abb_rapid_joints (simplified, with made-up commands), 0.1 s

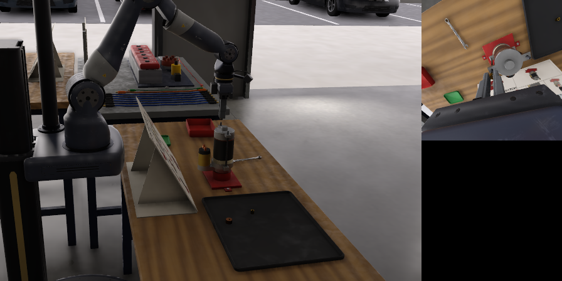R joints -5 37 83 0 61 -168, 528 45 237, 0 0 -100, -12 -99 0, 9. Torso joints 587. Base. Camera 40 -1538 783, 26 90 -36, 97 -26 4
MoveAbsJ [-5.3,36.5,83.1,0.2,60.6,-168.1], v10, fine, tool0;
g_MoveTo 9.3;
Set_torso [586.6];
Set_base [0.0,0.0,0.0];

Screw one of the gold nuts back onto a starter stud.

MoveAbsJ [-5.3,37.1,83.3,0.2,59.8,-168.2], v40, fine, tool0;
g_MoveTo 0.1;
